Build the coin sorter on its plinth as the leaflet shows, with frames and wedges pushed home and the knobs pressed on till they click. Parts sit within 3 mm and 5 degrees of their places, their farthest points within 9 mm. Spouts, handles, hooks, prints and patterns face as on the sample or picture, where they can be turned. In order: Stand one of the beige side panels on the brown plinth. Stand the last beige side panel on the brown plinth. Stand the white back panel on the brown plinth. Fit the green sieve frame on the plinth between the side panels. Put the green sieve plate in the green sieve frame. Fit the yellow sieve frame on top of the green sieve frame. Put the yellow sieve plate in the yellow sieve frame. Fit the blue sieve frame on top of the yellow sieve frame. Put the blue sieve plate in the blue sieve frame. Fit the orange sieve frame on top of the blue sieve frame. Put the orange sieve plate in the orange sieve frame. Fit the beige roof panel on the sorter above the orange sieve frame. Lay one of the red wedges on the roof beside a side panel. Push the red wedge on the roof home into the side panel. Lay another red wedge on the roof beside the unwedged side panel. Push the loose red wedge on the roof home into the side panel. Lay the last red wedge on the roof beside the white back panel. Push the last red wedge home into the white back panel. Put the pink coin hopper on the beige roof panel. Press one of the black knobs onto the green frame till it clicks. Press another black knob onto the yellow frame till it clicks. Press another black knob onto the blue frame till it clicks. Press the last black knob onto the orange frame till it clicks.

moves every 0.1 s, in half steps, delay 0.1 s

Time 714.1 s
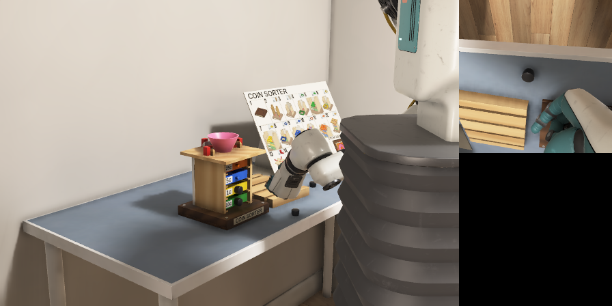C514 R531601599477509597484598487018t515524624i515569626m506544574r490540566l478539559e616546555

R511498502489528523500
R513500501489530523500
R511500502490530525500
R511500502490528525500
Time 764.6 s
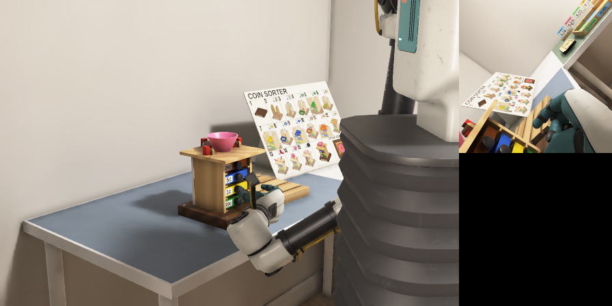C514 R513601573461498592592500539029t515517624i515577626m506544574r490540566l479539559e575570514

hold
hold
hold
hold
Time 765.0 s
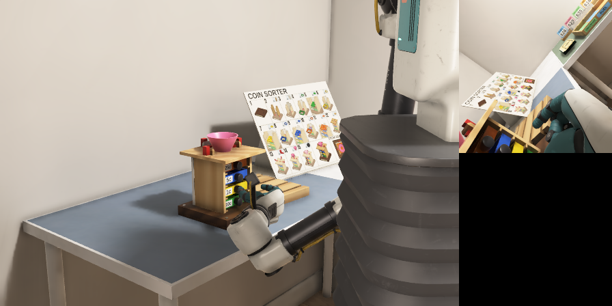C514 R513601573461498592592500539029t515517624i515577626m506544574r490540566l479539559e575570514

done
